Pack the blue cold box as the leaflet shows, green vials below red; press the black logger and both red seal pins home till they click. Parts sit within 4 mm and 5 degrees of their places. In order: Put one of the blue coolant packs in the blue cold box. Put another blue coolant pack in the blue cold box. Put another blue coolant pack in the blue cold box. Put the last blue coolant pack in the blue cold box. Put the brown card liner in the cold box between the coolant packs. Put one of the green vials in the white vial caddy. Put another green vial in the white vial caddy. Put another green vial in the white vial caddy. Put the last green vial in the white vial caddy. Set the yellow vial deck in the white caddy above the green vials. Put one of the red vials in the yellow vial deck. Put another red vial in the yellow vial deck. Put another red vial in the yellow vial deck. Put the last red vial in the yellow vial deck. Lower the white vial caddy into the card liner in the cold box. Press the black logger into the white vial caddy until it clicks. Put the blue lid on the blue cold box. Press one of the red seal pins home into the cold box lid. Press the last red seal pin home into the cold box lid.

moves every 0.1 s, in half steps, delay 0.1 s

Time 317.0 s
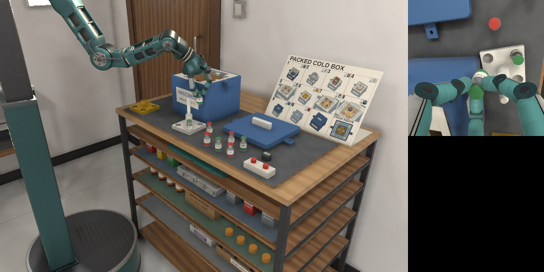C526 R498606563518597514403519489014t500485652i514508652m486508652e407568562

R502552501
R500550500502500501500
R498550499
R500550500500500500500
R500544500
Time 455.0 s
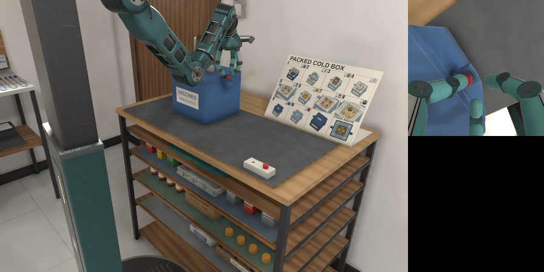C526 R530586577504600501468502405030t500478652i519511653m477513653e489573523

R533526399497510503500m503498499
R532534401497510503500
R530538402496510505500
R527540403496510505500
R528542401497510503500
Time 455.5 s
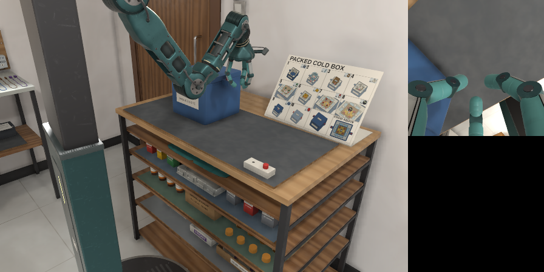C526 R539593551500600499460499408027t500478652i519511653m481511652e491579509

R528542401495510502500
R525542402495512502500
R523542402497512503500
R521542401497510501500
R520542400497510501500
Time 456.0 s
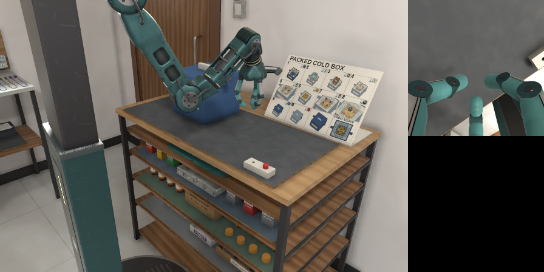C526 R545603527497600496452496413027t500478652i519511653m481511652e489585495

R517540401497512501500
R517540401496512500500
R516540399496512500500
R513542400497510501500
R513540400497510501500
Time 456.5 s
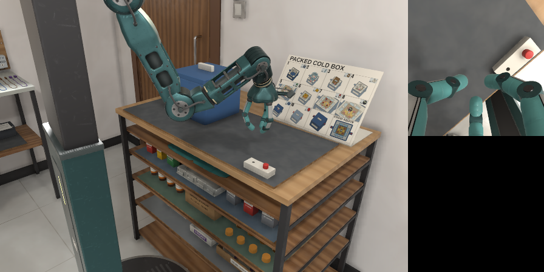C526 R550615498496600495442493419027t500478652i519511653m481511652e485588484

R513538402496512500500
R509534411496510499500
R506528425498508499500
R503520448498506499500
R502510468498504499500
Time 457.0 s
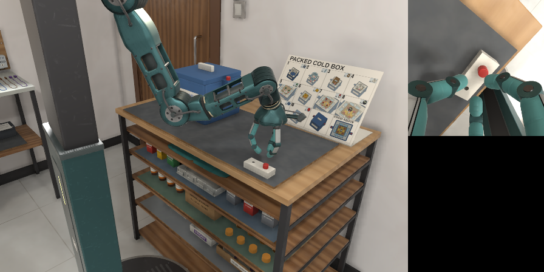C526 R553624475495600494435492424027t500478652i519511653m481511652e483588476

R501506486
hold
hold
hold
R497512501t500498500i501501500m499500500
R497526503
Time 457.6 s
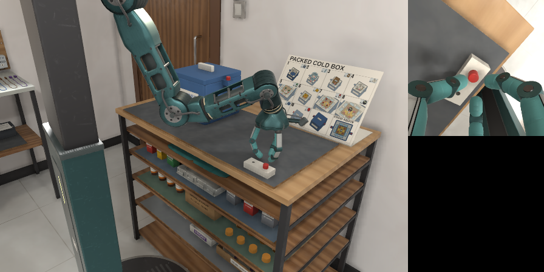C526 R553625472495600493434491425027t500478652i519511653m481511652e483588475

R499536504
R499536502
R500528500
R500516500500500500500
hold
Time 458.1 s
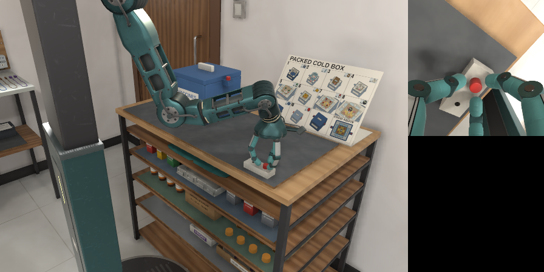C526 R553633472495600493435491425029t500476652i520511653m480512652e481589475

R500502500
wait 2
Rt500503500i497498500m502499500
Rt500505500i495497500m504498500
hold
Rt500505500i495497500m504497500
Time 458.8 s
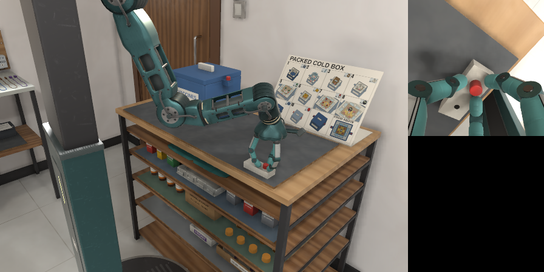C526 R553634472495600493435491425025t500479652i518510653m481511653e481589475

Rt500501500i495497500m504497500
Rt500499500i495497500m504497500
Ri497498500m502499500
Rt500511495i488493492m512493493
Rt500524487i473485479m527485480
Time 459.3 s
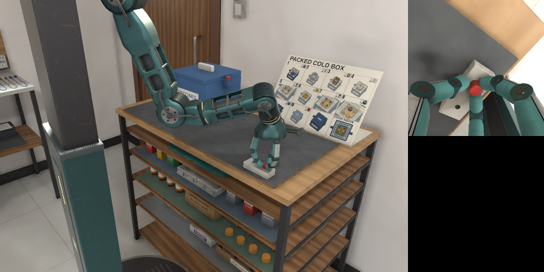C526 R553634472495600493434491425017t500481653i513507653m485508653e481589475

Rt500533478i463479464m538478465
Rt500533478i464479466
Rt500529481
R500498500m537479466
R499486502
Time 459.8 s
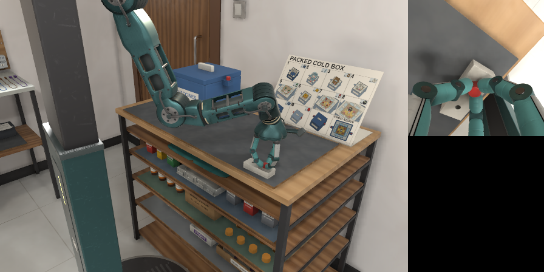C526 R553634472495600493434491425010t500486650i510506651m487507651e481589475

R499468504
R499446514500496500500
R497432531503492499500
R495428558503486499500
R490436582503480499500
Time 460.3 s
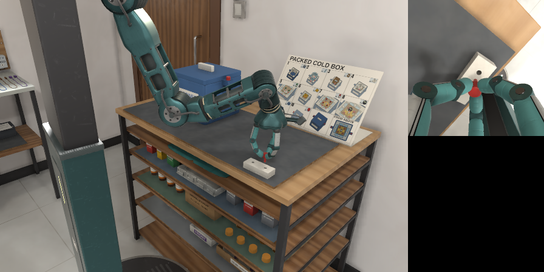C526 R552624476496600493437492423010t500486650i510506651m487507651e483588476

R488446596502476501500i465481467m538479465
R486454602502476501500i465481467m538479465
R484458601502474501500i464481468m538479465
R482462602502474501500i464481468m538479465
R480464602502474501500i464481468m538479465
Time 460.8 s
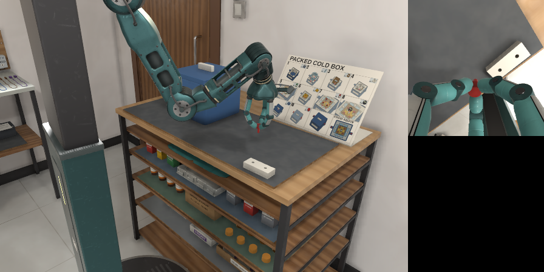C526 R549610500498600494454493411010t500486650i510506651m487507651e487587484

R479464603500474500500i464482468m538479465
R477464603500474500500i464482468m538479465
R474462604502474501500i464482468m538479465
R473462603502476501500i464482468m538480465
R470464600501476503500i464482468m538480465
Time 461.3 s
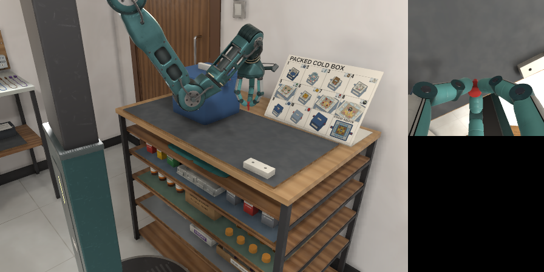C526 R543600527499600493477493403010t500486650i510506651m487507651e491583496

R468464599502476501500i464482468m538480465
R468462599502474501500i464482468m538480465
R466460598500474500500i464482468m538480465
R463460599500476500500i464483468m538480465
R461460599502476501500i464483468m538480465
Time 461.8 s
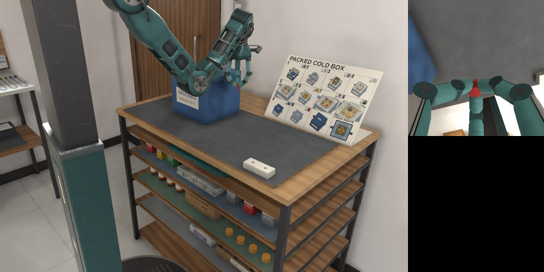C526 R534590554500600493499493400010t500486650i510506651m487507651e495576512

R458460595502476501500i464483468m538480465
R457460595502476501500i464483469m539480465
R455462594502476501500i464483469m539480465
R453464593502476501500i464483469m539480465
R449466592501478498500i464483469m539480465
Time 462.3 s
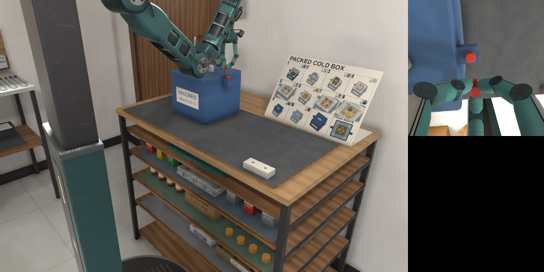C526 R523580579501600493521493403010t500486650i510506651m487507651e494565529

R445470592501478498500i464483469m539480465
R442476593502476501500i464483469m539480465
R438486592502476501500i464484469m539480464
R435494589502478501500i464484469m539480464
R432502587502478501500i464484469m539480464
